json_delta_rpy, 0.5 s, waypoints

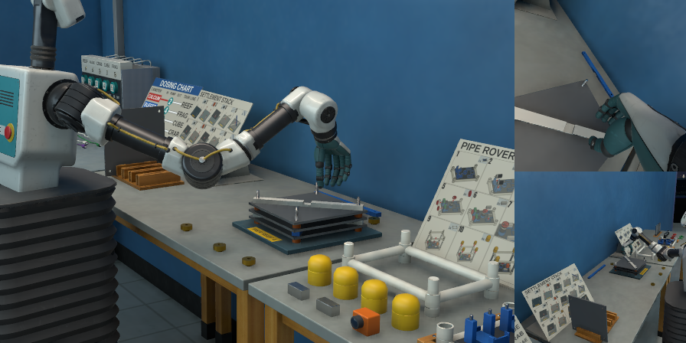R 559 -520 139, -8 -1 -100, 93 35 -8, 36, tips 15 21 125, 22 72 126, 4 72 125, -13 73 122, -27 75 109. Base. Camera -857 -1904 615, 63 74 -22, 76 -65 0

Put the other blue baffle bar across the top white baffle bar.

{"arm": {"position": {"x": 24.8, "y": -24.9, "z": 14.9}, "rotation": {"roll": -4.1, "pitch": 1.4, "yaw": -35.4}, "thumb": {"thumb_x": -0.1, "thumb_y": 0.3, "thumb_z": 0.0}, "index": {"index_x": 0.0, "index_y": -0.7, "index_z": 0.0}, "middle": {"middle_x": 0.0, "middle_y": 0.1, "middle_z": 0.0}, "ring": {"ring_x": 0.0, "ring_y": -0.7, "ring_z": 0.0}, "little": {"little_x": -0.1, "little_y": -0.7, "little_z": 0.0}}}
